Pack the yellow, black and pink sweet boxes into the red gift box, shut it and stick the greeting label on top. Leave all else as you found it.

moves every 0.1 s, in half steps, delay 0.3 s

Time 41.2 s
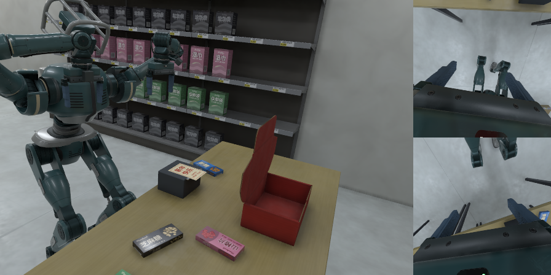C520 R397568499500600501563500578110e335527458 L456564554499600500437499422110e461522628

hold
R500494500 L500494500
R500482500e500482500 L500482500e500482500
R500466500e500464500 L500466500e500464500
R500454500e500456500 L500454500e500456500
R500448500e501456501 L500450500e499456499
R500454500e501458501 L500454500e499458499
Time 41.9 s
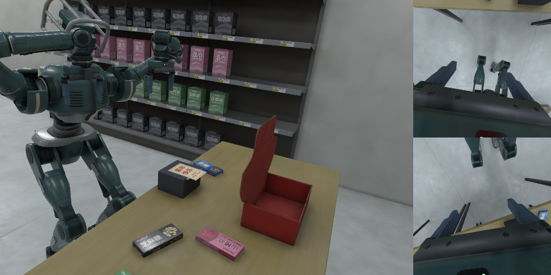C520 R397565499500600501563500578110e335525458 L456560554499600500437499422110e461521628

R500460500e500460500 L500460500e500460500
R500466500e499462499 L500466500e501462501
R500478500e500468497 L500478500e503466503
L500492500
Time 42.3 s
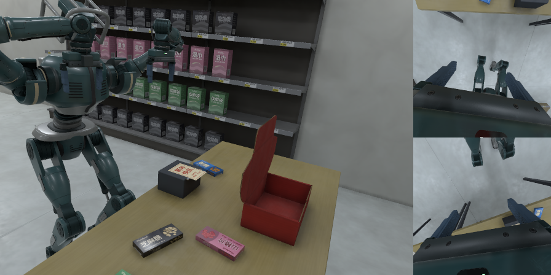C520 R397555499500600501563500578110e335515458 L456550554499600500437499422110e461511628

R500500500
hold
hold
hold
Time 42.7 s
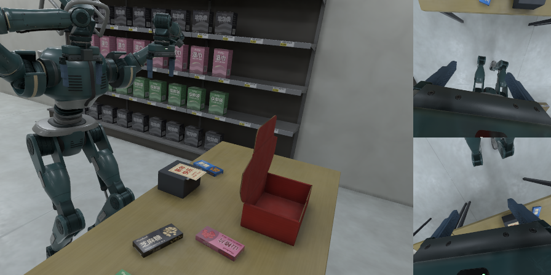C520 R397551499500600501563500578110e335509458 L456546554499600500437500422110e461504628

B501500500
B507500502
B516500504
B525499505
B533499507
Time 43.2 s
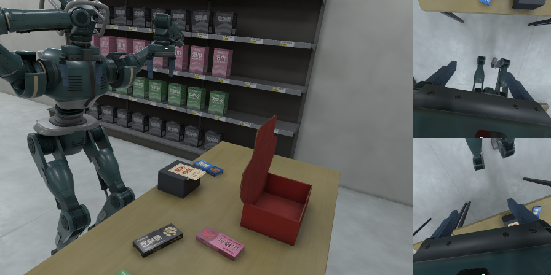C520 R397551499500600501563500578110e335509458 L456546554499600500437499422110e461505628

B541499509
B549500511
B555500513
B559499514
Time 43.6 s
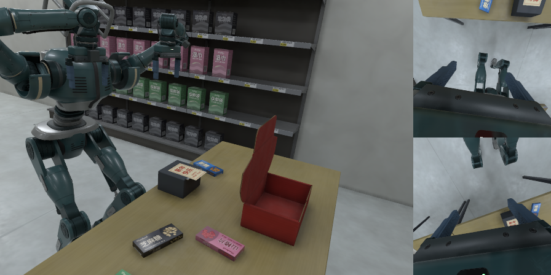C520 R406551494500600501562500579110e345509451 L464546549499600500438499421110e468505623

B563499514
B566499514
B568500515
B568500516
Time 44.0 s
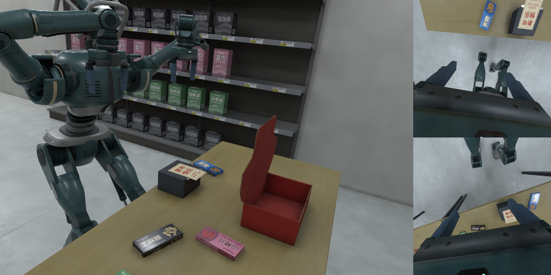C520 R428551481500600501559500581110e368509436 L483546538499600500441499419110e485505612

B567500516
B565499515
B562499514
B556499512
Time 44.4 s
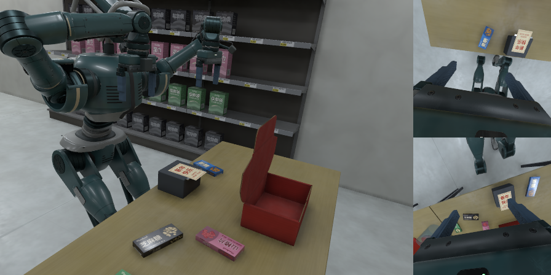C520 R455551465500600501555500584110e398509418 L508546525499600500445499416110e506505600

B550499511
B545500510
B538500509
B529500507
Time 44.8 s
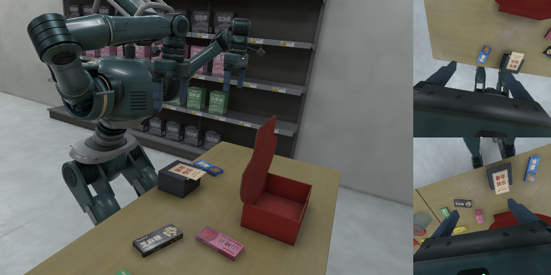C520 R481551452499600501551500586110e426509403 L532546515499600500449499414110e526505589

B520499505
B511499502
hold
hold
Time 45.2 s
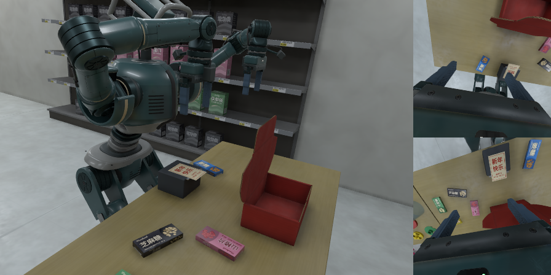C520 R497551446499600501549500587110e444509394 L546546509499600500451499413110e539505583

hold
hold
hold
R511500498499508499460
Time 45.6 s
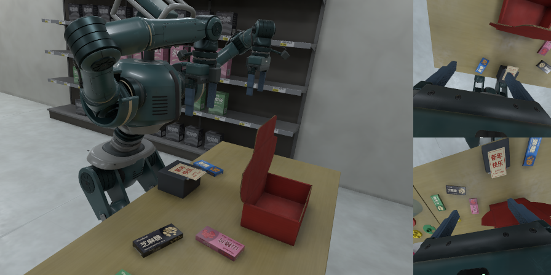C520 R501551444499600501548500588110e447509392 L549546507499600500451499413110e541505582

R526500493499516496460
R540500491498526494460
R550498487496534493460
R556498488496536493460
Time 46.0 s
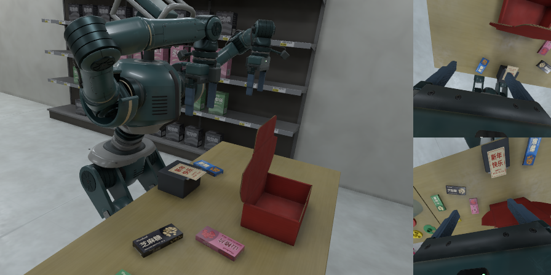C520 R501551444500600500551500586104e447509393 L549546508499600500451499413110e541505582

R557498489499536493463e523486520
R557498492499536493500
R557496495499536493500
R555496499500536492500
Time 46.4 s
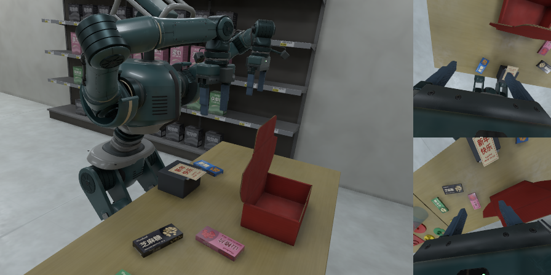C520 R512551441505600498569499572068e452507395 L549546508499600500451499413110e541505582

R552498502502536493500
R551498506502536496500
R551498509502536496500
R547496514502536496500
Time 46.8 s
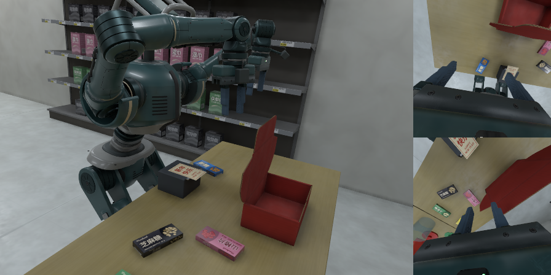C520 R525550440509600496586495550040e458505400 L549546508499600500451499413110e541505582

R543494518503538497500e532486536
R541492522504538499500e532486539
R540490524504536499500e532492539
R538490525506536500500e533496540
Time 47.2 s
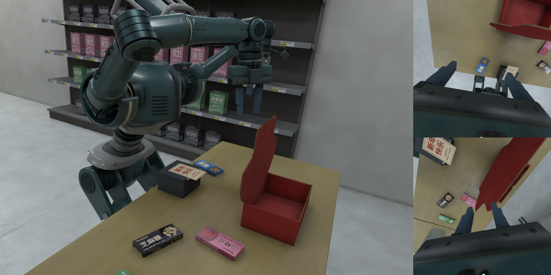C520 R536549442510599495597492524040e466503406 L549546508499600500451500413110e541505582

R534488526507536502500
R530490524505536503500
R526494523504536504500
R520502520504536504500
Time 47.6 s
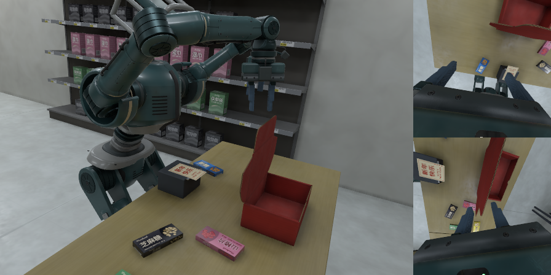C520 R545548448508600496600492495040e473501415 L549546508499600500451500413110e541505582

R516510515505534506500
R509514508504526504500
R504514504503518503500
R500508503501510501500
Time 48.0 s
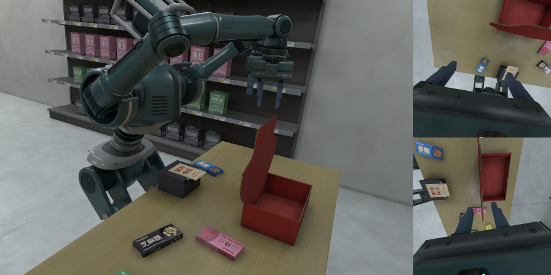C520 R550546453503600498594496467040e480502423 L549546508499600500451499413110e541505582

hold
hold
hold
R502516509500498500500
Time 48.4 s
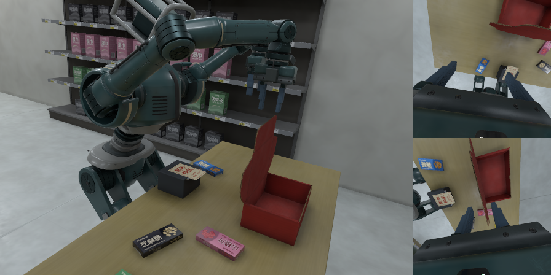C520 R552549454500600500588500453040e482503425 L549546508499600500451499413110e541505582

R503536519
R503548516500498500500
R502552509
R501548501e505510493
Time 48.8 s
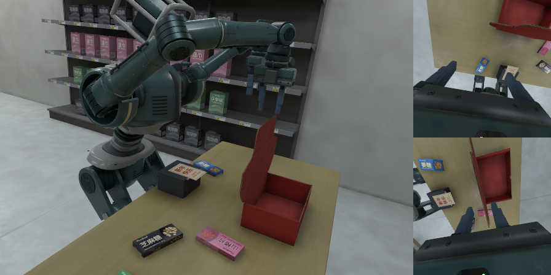C520 R552552456500600500589500454040e483503425 L549546508499600500451499413110e541505582

R500540500500500500460e502506493
R500522500e502504496
R500508500
hold
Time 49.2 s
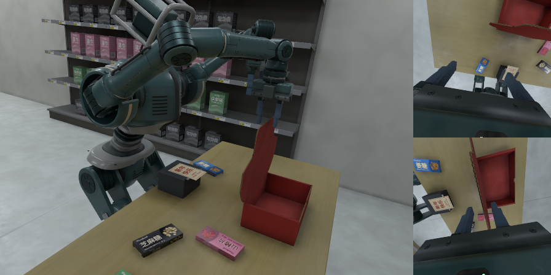C520 R552562457500600500589500455040e484506424 L549546508499600500451499413110e541505582

hold
hold
R500496500
R500478500
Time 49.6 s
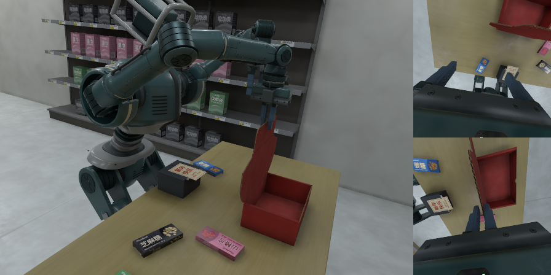C520 R552564457500600500589500454006e485507423 L549546508499600500451499413110e541505582

R501458501500502500500
R502452506500510500500
R505460512501520499500
R507476517500528497500
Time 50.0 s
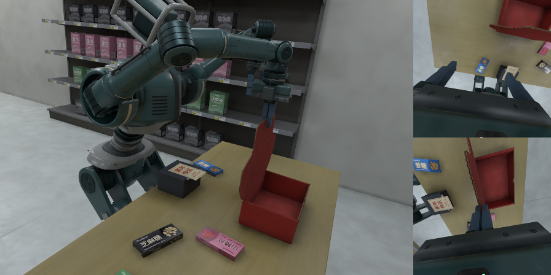C520 R552561457500600500589500454002e484506424 L549546508499600500451499413110e541505582

R509490519499534499500
R510498518500536500500
R510500515501538499500
R512500513500538497500
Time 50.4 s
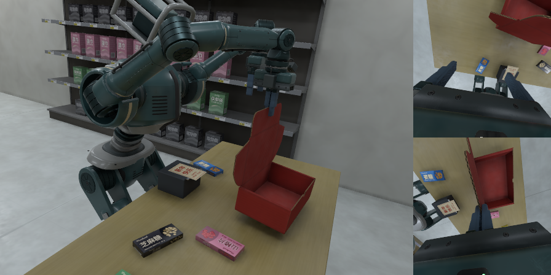C520 R553554460500600500580500440002e485504428 L549546508499600500451499413110e541505582

R512498513499536499500
R512498511500536500500
R509500508500536500500e503496521
R510500505499536499500
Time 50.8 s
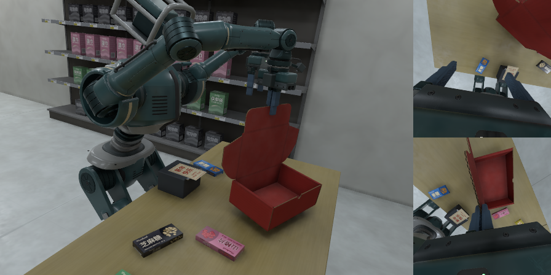C520 R556554463500600500559500419002e486504432 L549546508499600500451500413110e541504582

R510498502500538497500
R508500500501536499500
R509500498500536500500
R509500495500538500500
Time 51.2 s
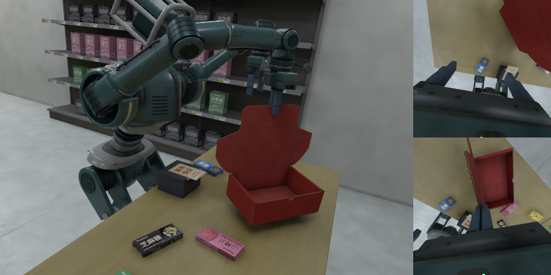C520 R558554465500600500534500406002e488503437 L549546508499600500451499413110e541505582

R506500492499538499500
R503500489499536499500
R505498488500536500500
R505498485500536500500
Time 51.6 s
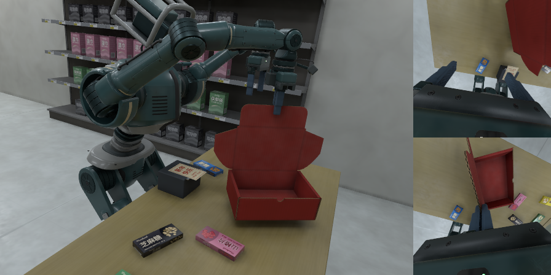C520 R560554464500600500506500400002e489504439 L549546508499600500451499413110e541505582

R504500483499536499500
R504498483499538499500
R504498483500536500500
R505500482500536500500
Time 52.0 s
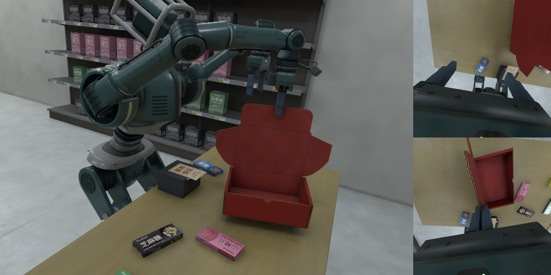C520 R561554461500600500477500403002e489504439 L549546508499600500451499413110e541505582

R505500479500536500500
R507500478500536500500
R508500479500538497500
R507498481500538497500
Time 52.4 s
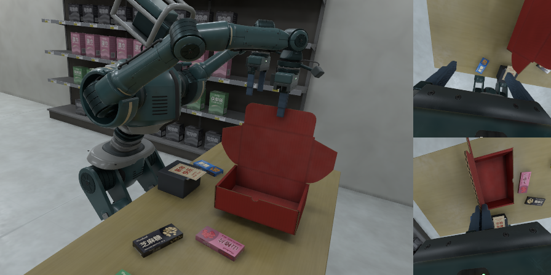C520 R562554458500600500454500411002e489504439 L549546508499600500451499413110e541505582

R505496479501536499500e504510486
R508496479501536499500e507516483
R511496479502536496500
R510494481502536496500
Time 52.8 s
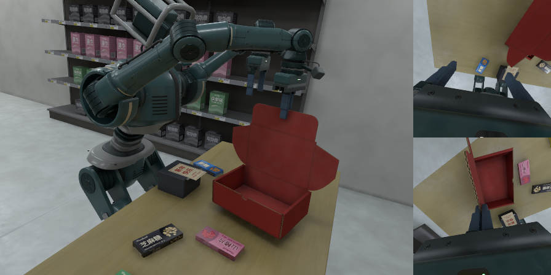C520 R564554453501600500428501431002e489505438 L549546508499600500451499413110e541505582

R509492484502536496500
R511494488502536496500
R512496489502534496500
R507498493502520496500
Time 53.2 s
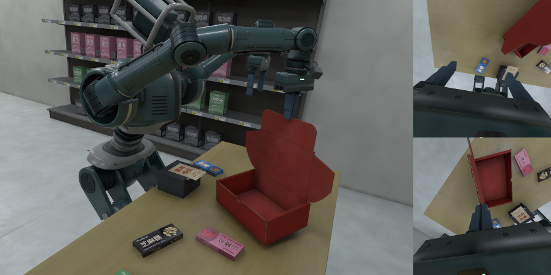C520 R566553448503600501411504454000e490507435 L549546508499600500451499413110e541504582

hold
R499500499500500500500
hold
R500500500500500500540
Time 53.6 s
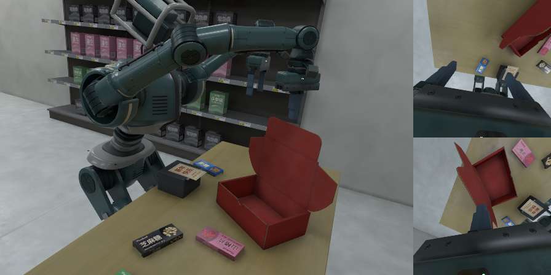C520 R568552446506600502404506472000e490507436 L549546508499600500451499413110e541505582

R498496513496496498500
R494490527490492498500
R491484538483488499500
R491484541479484497500e493482525
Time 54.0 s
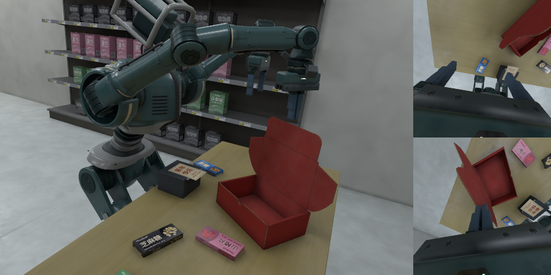C520 R568552446506600501404506472007e490507435 L549546508499600500451499413110e541505582

R492486536478482496500e493484522
R494490524478482496500
R498498513482484498500
R501506504486490499500
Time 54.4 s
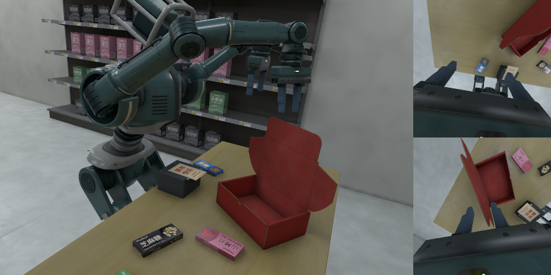C520 R566549455509599489408504461040e489503440 L549546508499600500451499413110e541504582

R501508499493494501500
hold
hold
hold
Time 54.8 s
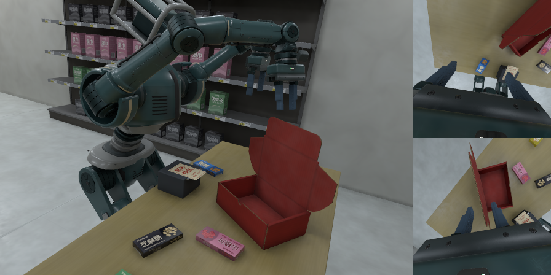C520 R565549457512597478412500453040e487501444 L549546508499600500451499413110e541505582

R510518494e510514491
R519536486e519528483
R519546483
R514548485
R508546488
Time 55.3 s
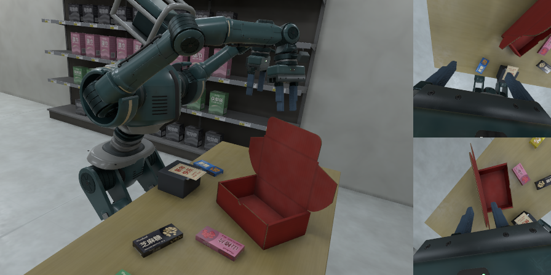C520 R566550457512597477413500451040e488502443 L549546508499600500451499413110e541504582

R505540490499500499460
R503522495
R501506499
hold
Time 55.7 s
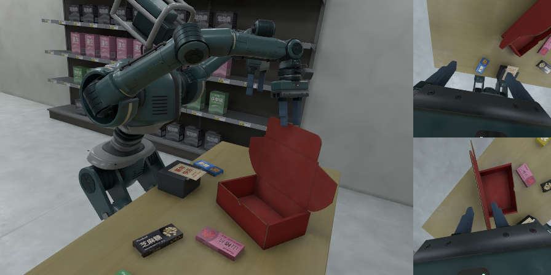C520 R569561453512597477412500452040e491507440 L549546508499600500451499413110e541504582

hold
hold
R500496500
R500480500
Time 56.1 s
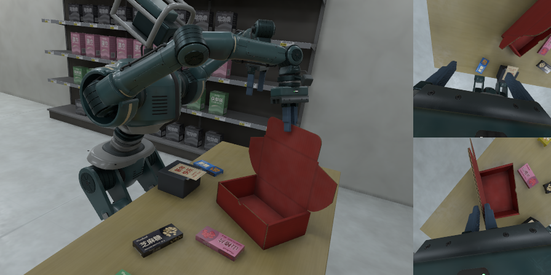C520 R570564453513596477412500452008e492508439 L549546508499600500451499413110e541504582

R499460501
R500452500500506500500
R503456497500514500500
R503476495500524500500
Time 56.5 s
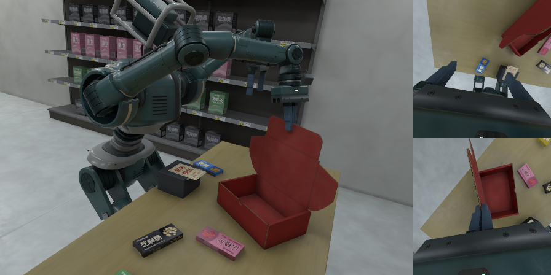C520 R570562452513596477412500452002e492507440 L549546508499600500451499413110e541504582

R500492494500532500500
R492500497500534500500
R484500501500536500500e500506500
R474500504499536499500e496496493
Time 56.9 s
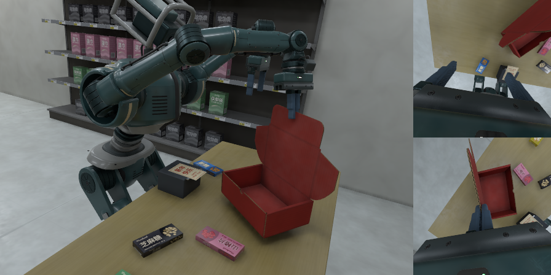C520 R570554452510597476408500461002e493507444 L549546508499600500451499413110e541504582

R470500505500536500500
R470498503500536500500
R476496497499536499500
R485492492499534493500
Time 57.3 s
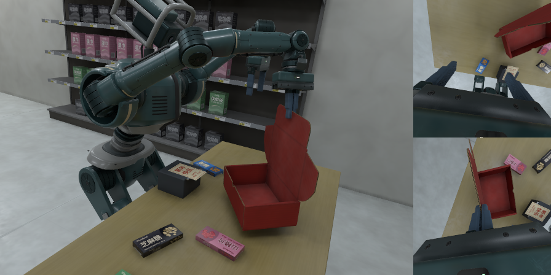C520 R567554452504597474401500488002e493508444 L549546508499600500451499413110e541505582

R495488486499534490500
R505484479498534489500
R514484477496532487500
R515488481496530490500
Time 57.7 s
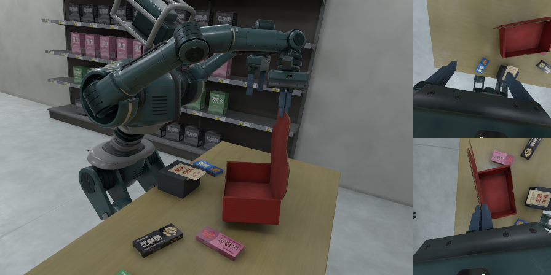C520 R562553452498596474401501512002e491505443 L549546508499600500451499413110e541505582

R511494485496528493500
R506514492496520496500
R502536496499510499500e505512482
R499548499
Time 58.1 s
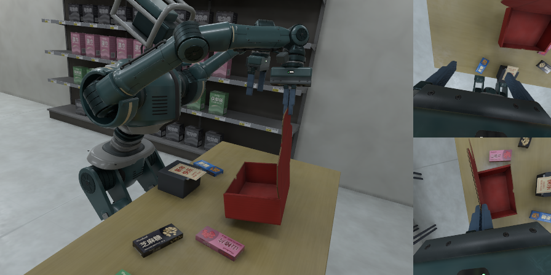C520 R564550447500596472409511539002e491506444 L549546508499600500451499413110e541505582

R501548499
R500544500
R500536500
R500520500
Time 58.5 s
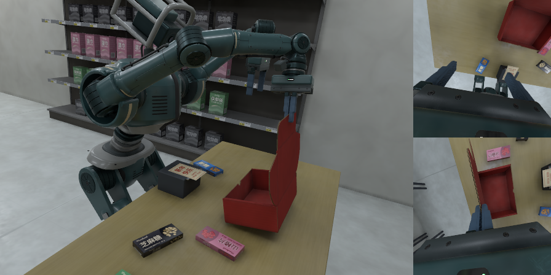C520 R565556446499596471413514548002e493508442 L549546508499600500451499413110e541504582

R500508500501500499540
R500502500501500499540
R500500500501502499540
R500498503500502500540
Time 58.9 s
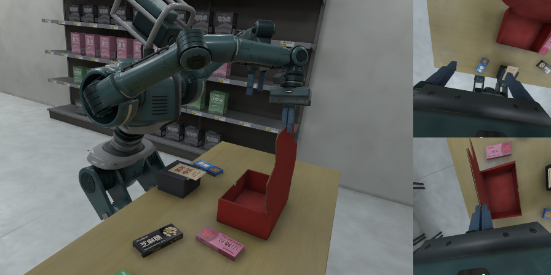C520 R565564446499595470413514548002e493510440 L549546508499600500451499413110e541504582

R500498503500500500538
R500500500
hold
hold
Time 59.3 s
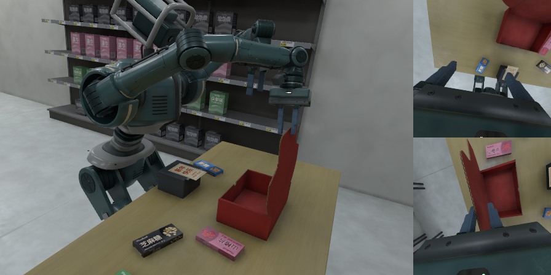C520 R565564446499596471414514549031e493510440 L549546508499600500451499413110e541504582

hold
hold
R497476505500492500520
R491454508503484500500
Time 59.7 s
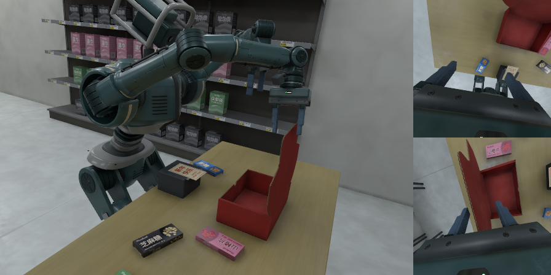C520 R565564446499596471414514548060e493510439 L549546508499600500451499413110e541504582

R476444500503476500500
R464450487504468502500
R453466475505466503500
R444488464504466504500
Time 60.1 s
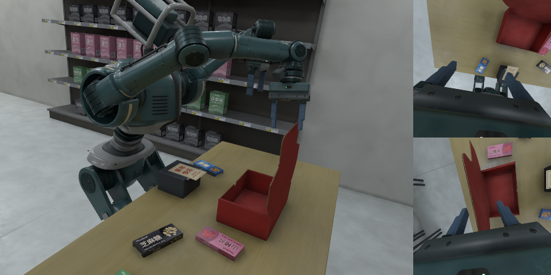C520 R564559447501596472411514543069e491507439 L549546508499600500451499413110e541504582

R443508457504464504500
R443520454504466504500
R446534454502466506500
R450544453502466506500
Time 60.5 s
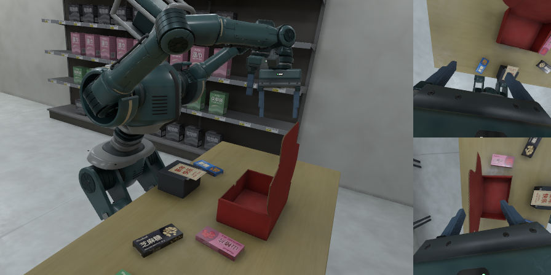C520 R554551441506597475403511519080e480499427 L549546508499600500451499413110e541504582

R454554455504466507500
R457560455504466507500
R460568455504464507500
R463574458504466507500
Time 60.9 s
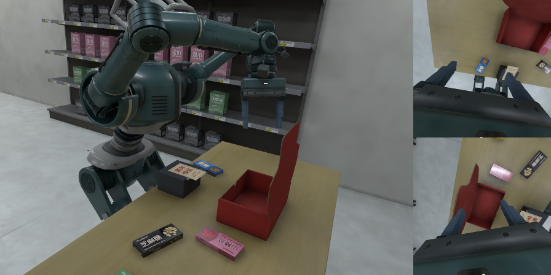C520 R542558431510597480401508493080e468500411 L549546508499600500451499413110e541504582

R464578460504466507500e469536456
R464580460504466507500
R467582460505466506500
R468586461507466507500
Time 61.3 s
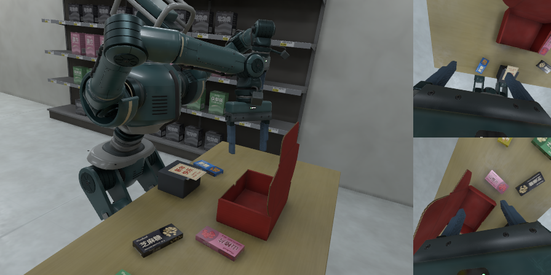C520 R533573421510598485406504467080e460508399 L549546508499600500451499413110e541504582

R471590464505466509500
R474590467505466509500
R476590473505468509500e493564474
R483586481507470507500
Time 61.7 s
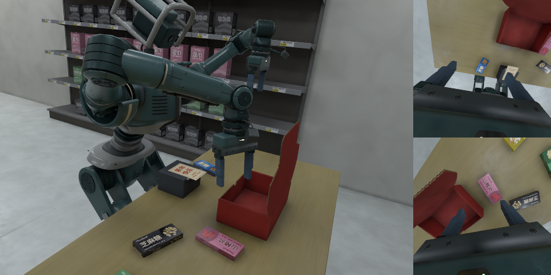C520 R527588414508599491416502446080e454518390 L549546508499600500451499413110e541504582

R489570488507474507500
R495550494504482507500
R496526498501490504500
R499508499500498500500
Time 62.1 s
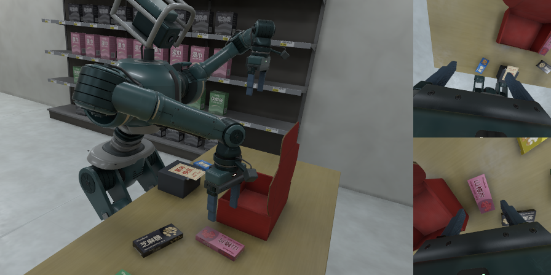C520 R521611407503600498434500425080e452531384 L549546508499600500451499413110e541505582

hold
hold
R504518502
R505538503
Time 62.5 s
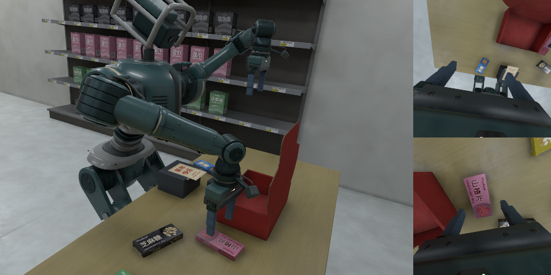C520 R520618406500600500441500419080e454534384 L549546508499600500451499413110e541505582

R505548503
R504550502
R501546501e509536498
R501538501500500500473 L497504497499500499470
